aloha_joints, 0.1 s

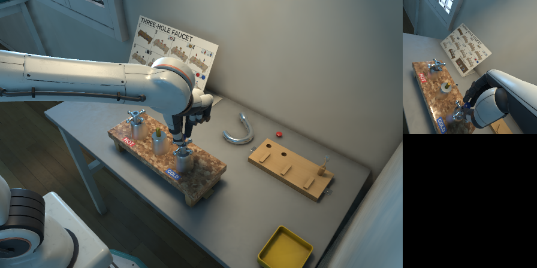R joints 30 -12 120 20 67 -94, 486 -96 208, 0 0 -100, 87 49 0, 12, tips 22 48 176, 34 81 177, 9 81 178, -14 61 79, -31 59 72. Torso joints 392. Base. Camera 86 -519 777, 54 47 -70, 66 -76 -1
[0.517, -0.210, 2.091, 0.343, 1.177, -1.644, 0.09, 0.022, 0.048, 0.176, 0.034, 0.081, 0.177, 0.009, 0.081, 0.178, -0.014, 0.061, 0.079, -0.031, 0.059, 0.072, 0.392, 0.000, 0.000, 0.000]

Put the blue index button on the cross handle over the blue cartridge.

[0.524, -0.210, 2.097, 0.347, 1.176, -1.654, 0.00, 0.024, 0.064, 0.172, 0.033, 0.074, 0.175, 0.009, 0.074, 0.174, -0.015, 0.061, 0.079, -0.031, 0.059, 0.072, 0.392, 0.000, 0.000, 0.000]
